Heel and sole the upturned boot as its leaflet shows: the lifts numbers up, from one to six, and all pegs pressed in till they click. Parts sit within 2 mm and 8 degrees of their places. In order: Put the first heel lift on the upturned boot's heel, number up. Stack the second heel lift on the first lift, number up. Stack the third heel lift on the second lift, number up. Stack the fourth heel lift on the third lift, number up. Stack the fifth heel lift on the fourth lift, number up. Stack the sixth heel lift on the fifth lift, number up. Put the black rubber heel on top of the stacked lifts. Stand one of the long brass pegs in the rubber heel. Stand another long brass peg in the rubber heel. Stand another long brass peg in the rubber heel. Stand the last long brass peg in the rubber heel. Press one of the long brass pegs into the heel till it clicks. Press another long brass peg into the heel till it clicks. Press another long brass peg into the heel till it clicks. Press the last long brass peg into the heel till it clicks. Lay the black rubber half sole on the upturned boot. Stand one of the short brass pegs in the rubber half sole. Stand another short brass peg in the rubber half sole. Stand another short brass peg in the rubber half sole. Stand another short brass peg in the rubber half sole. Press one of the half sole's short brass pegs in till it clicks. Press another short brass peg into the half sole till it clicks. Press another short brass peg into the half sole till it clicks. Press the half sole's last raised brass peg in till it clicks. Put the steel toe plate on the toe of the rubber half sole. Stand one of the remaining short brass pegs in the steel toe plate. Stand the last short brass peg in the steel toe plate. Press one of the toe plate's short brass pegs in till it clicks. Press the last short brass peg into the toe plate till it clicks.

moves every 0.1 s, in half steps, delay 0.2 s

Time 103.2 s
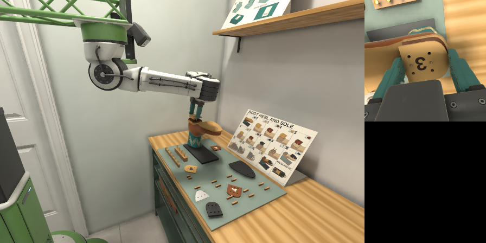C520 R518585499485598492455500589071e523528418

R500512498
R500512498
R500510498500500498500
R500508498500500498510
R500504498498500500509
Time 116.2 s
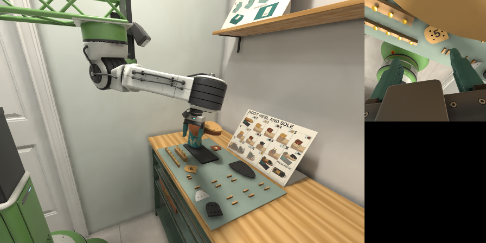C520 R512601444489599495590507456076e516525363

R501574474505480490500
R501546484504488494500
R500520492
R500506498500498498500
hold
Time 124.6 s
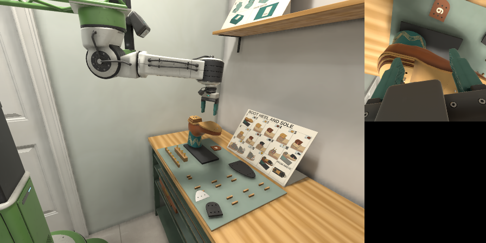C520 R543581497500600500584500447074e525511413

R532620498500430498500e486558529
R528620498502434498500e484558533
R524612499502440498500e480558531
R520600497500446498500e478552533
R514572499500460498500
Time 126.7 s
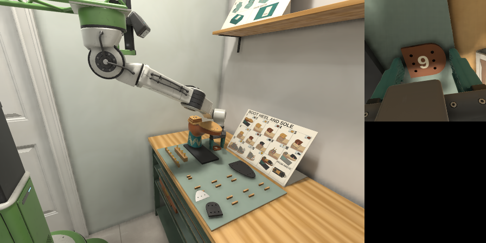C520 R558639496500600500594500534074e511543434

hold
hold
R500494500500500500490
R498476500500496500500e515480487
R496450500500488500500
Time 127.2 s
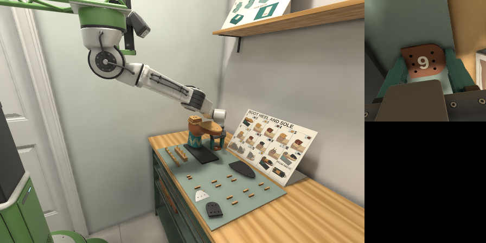C520 R558640496500600501594500534062e511543434

R490418501500468500500
R482396501498448500500
R478384501498438500500e536424456
R476382501500436500500e532422462
R478382499500436502500e524424465
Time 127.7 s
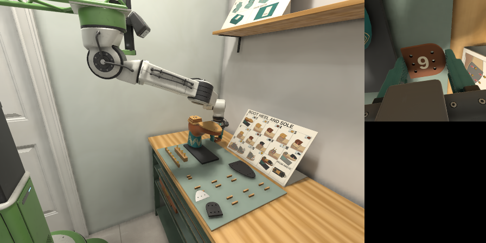C520 R555621496501600500581499559062e518533425

R476382501500436502500e519428473
R476380501498434502500e513426477
R472382504498434500500e509428481
R454398505500428500500e507436486
R430418506500424502500
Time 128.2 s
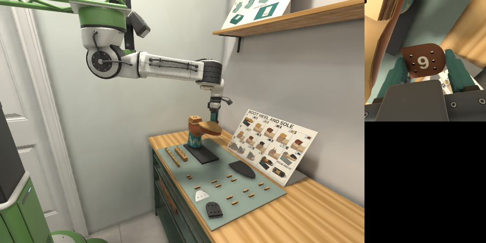C520 R549590496501600500534500594062e524513416

R406452509500426502500
R394486510498432500500
R404506509498444500500e499498510
R424514508500458502500e499498512
R454520505500474502500e500508508
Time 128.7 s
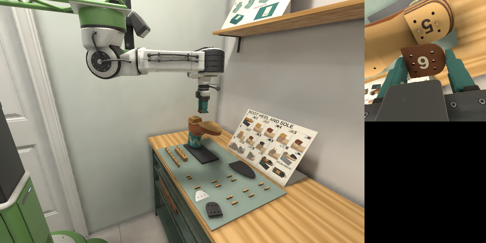C520 R528576498501600500470500596062e525503413

R476524501500488502500
R492518500
hold
hold
hold
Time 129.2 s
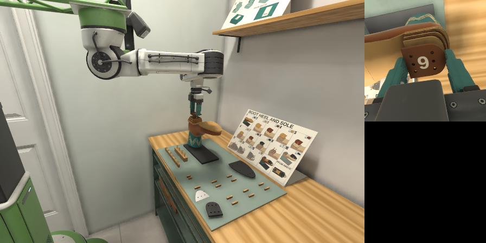C520 R519581499500600500455500589062e525505414

R500500500
R500504500
R498508498
R498510498
R500510500
R500510500
R500510500
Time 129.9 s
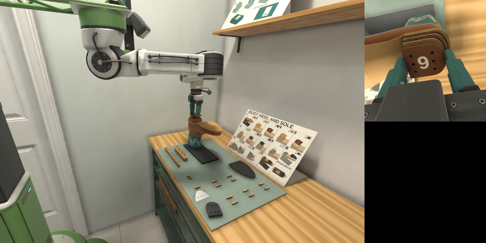C520 R519583499500600500456500590062e525506414

R500510500
R498508500
R498506500
R498504498498500502510
R500502498498500502509
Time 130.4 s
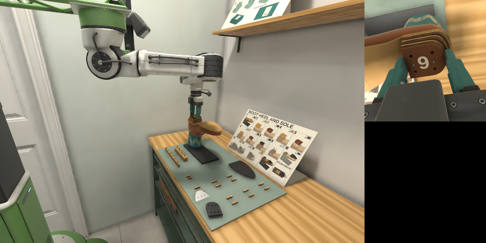C520 R519585499500600500455500590062e525507415

R498500500500500500500
hold
R500500500
hold
hold
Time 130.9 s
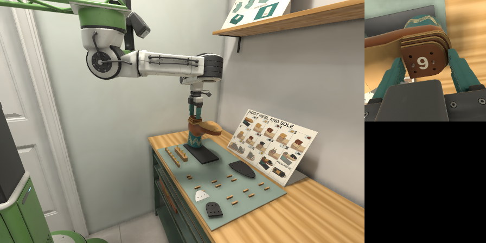C520 R519586499500600500455500589071e525508415

hold
R500480496500502500495
R501462486500504500500
R504466456500514500500e506470456
R508482421500526500500
R510488395500536500500
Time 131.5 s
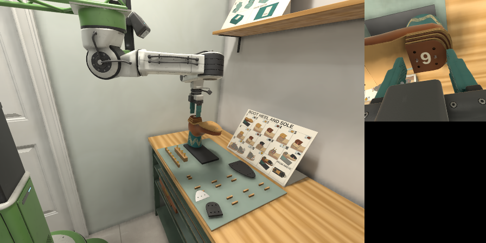C520 R519581497500600500458500591066e525506413

R512490385500540500500
R511490379498542500500e486488385
R511492377498542500500e478482383
R511492379500542500500e467484382
R511490379500542502500e460484384
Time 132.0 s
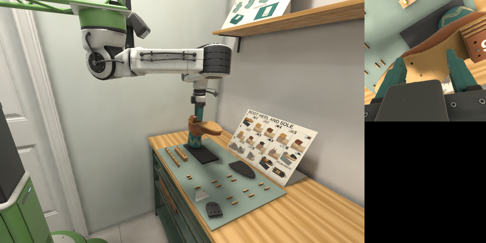C520 R522578468500600500491500600066e524502387

R511492379498542502500e452486384
R513490379498542500500e444484389
R511494379498542500500e436488395
R511492379500542500500e428484402
R511504379500542500500
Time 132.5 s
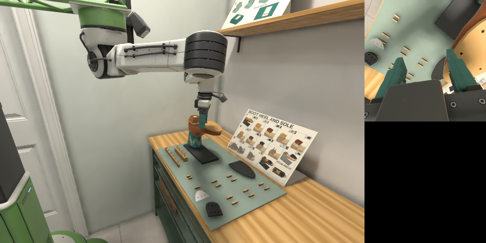C520 R526576436500600500529500596066e513498356

R511516381498544500500
R512536387498546500500
R510552393500548500500
R509570403500546500500e441540451
R509584413500544500500e450548467
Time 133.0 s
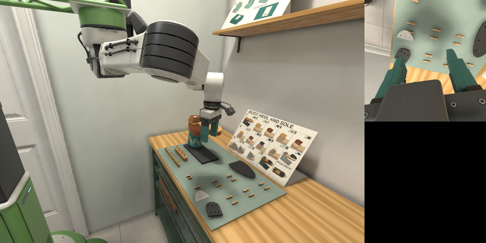C520 R529581405500600500565500576066e493498332

R508592421498542500500
R506594424498542498500
R506594426500542498500
R508594427500542500500
R508588431500538500500
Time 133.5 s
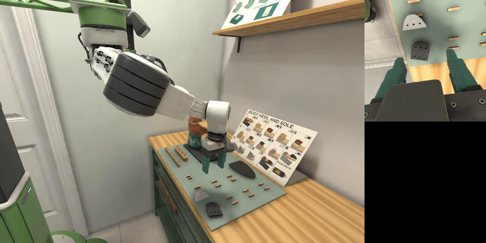C520 R531604382500600500590500544066e479512323

R505578440500534498500
R503556454498526498500
R502534472498516500500
R503516488
R500504496500502500500
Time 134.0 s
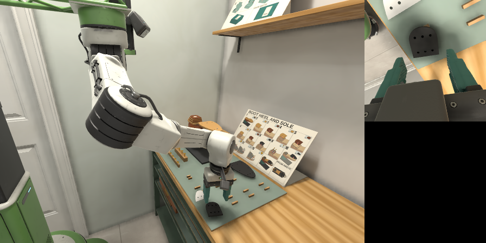C520 R532624367500600500599500515066e470527321

hold
hold
R498520506
R497540510500498498500
R497546512
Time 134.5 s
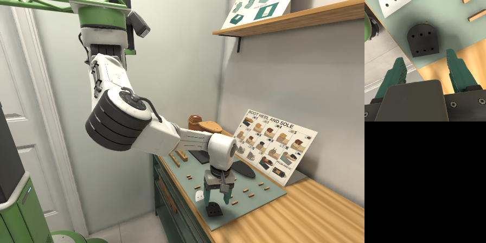C520 R533625366500600500599500513066e469528322

R496540508
R496532504
R498522500
R500512500
R500506500500498500497
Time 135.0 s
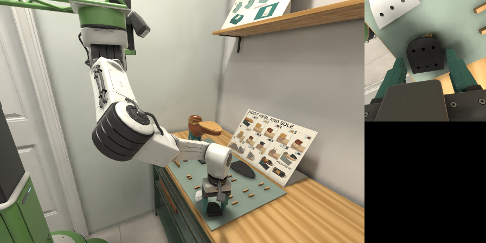C520 R532636368500600500599500514066e470535324

R500502500
R500500500500500500500
R500500500500500500497
R500500500500500500497
R500500500500500500497
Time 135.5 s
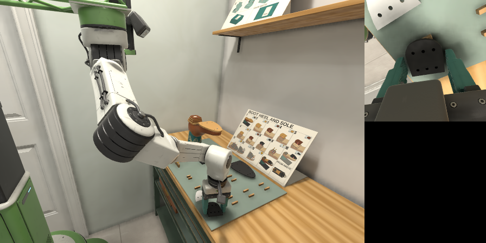C520 R532637368500600500599500515061e470537325

R500500500500500500497
R500500500500500500497
R500498500500500500497
R500498500500500500497
hold
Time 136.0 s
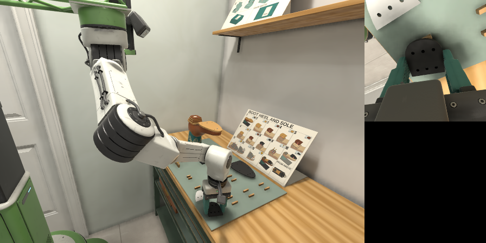C520 R532637368500600500599500515055e470537325

R500500500500500500497
R500496502
R498478508500500500497
R497456520e508472492
R495440550500496500497
R494430580500494500500
R491424597500492500500
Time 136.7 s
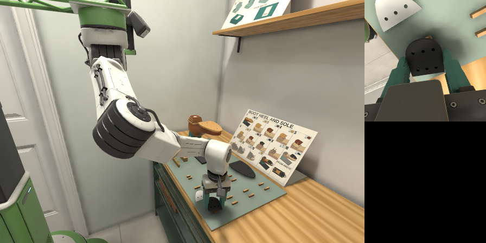C520 R531631371500600500599500515054e471534324

R491422599500492502500
R492424601500492502500
R492424601500492500500
R490424601500492500500
R490422601500492500500
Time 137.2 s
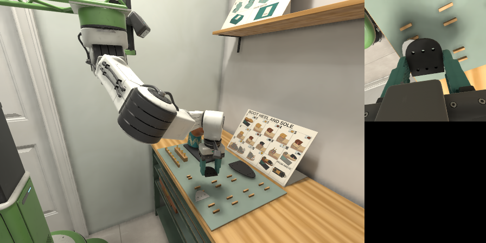C520 R529611397500600500598500522054e482528328

R490422601500492502500e571468552
R492424601500492502500
R492424601500492500500
R490426605502492500500
R490436609502492500500
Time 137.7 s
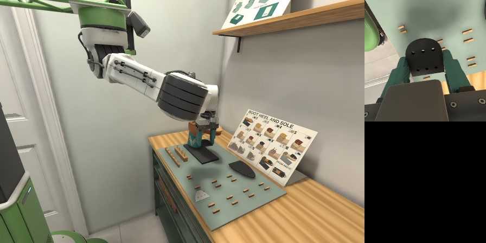C520 R527590424500600500596500529054e499521341

R490446613500492500500e565474597
R491460619500492500500e562476611
R489472623500492500500
R489486625500492500500
R489498625500492502500
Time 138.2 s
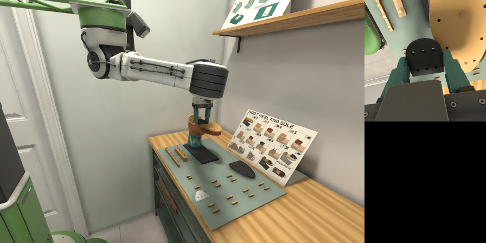C520 R524576454501600500593500536054e517514365

R489506625502492500500e523506625
R489508623502492500500e515500619
R490508611502494500500
R493510593502494500500
R495518558
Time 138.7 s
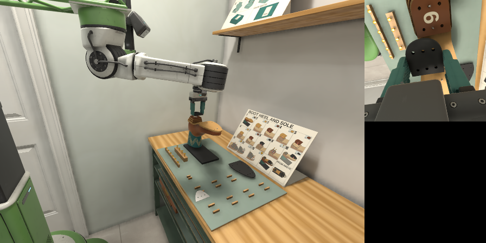C520 R521576486500600499590501543054e525514398

R497524526
R500518506
hold
hold
hold
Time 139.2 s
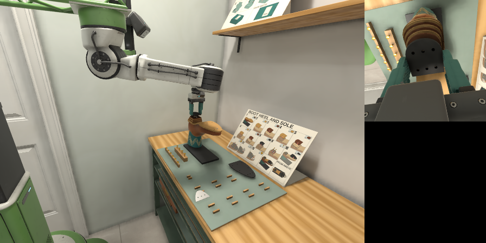C520 R520581497500600500589500545054e524517411

R500500500500500498500
R500504500
R500508498
R502510498
R500510498
R500508500
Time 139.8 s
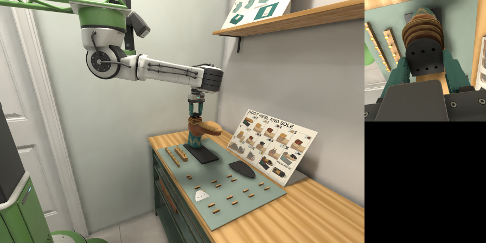C520 R520582497500600500589499545054e524518411

R500508500
R500508500
R498506500500500500509
hold
hold
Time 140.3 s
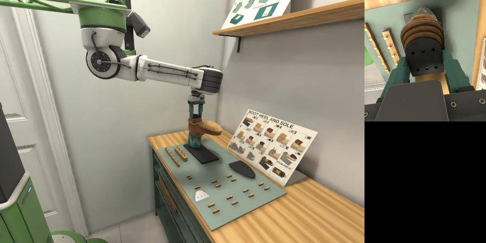C520 R520584497500600500589500545054e524519411

hold
hold
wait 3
R496482496500502500497
R488466493500508500500e504480494
R465466480500526500500e503484486
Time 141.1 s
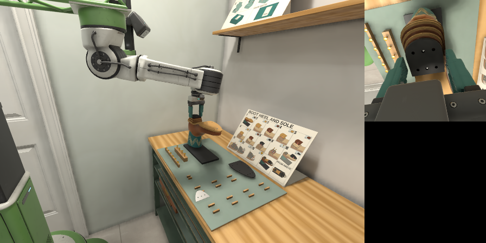C520 R520584497500600500590500545063e524520411

R440476465500544500500e502496472
R419482454500560500497e500508468
R411492451500572502500e498516468
R422526458500580502497
R442564467498582502500
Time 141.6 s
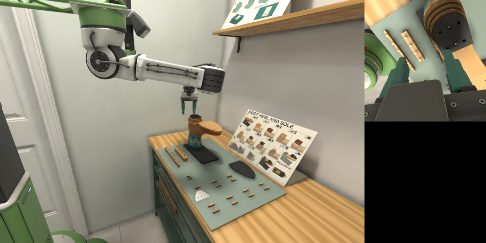C520 R506577489501600501600499510057e525518406

R463594480498578502497
R479608489500572500500
R488614495500570500497
R490612495500568500500e463584488
R492602494500560500497e463574488
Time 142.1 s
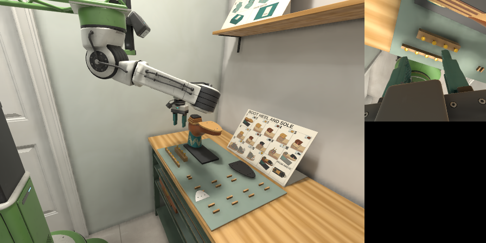C520 R495598483500600500582500443048e520535401

R494586496502552500500e465562490
R494560496502538500497
R496536498500522498500
R498516500500510498497
hold
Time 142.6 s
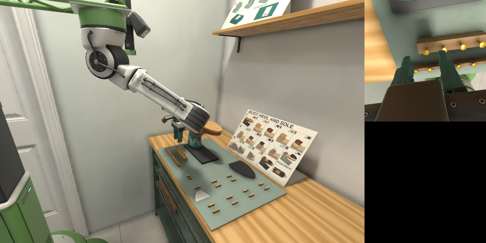C520 R493620482500600500547500412042e511553398

R502500500500500500497
hold
R500500500500500500497
hold
R500498498500500500497
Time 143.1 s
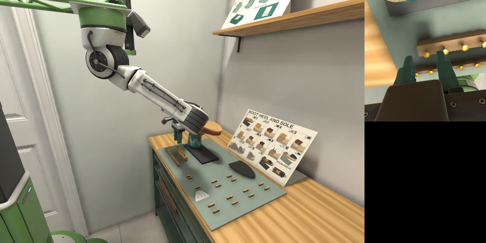C520 R493622482500600500545500411033e510555399

R500498500
R500498500500500500497
hold
R500500500500500500497
hold
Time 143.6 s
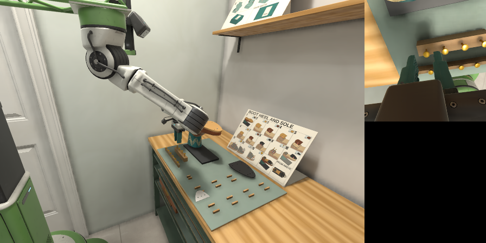C520 R493622482500600500545500411027e510555399

R498502500500500500497
R496518496
R494536494
R496538494
R498528498
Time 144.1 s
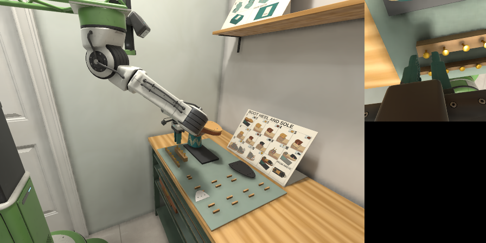C520 R492624482500600500545500411021e509555398

R500516500
R498508500502500500486
hold
R500500500500500500500
hold
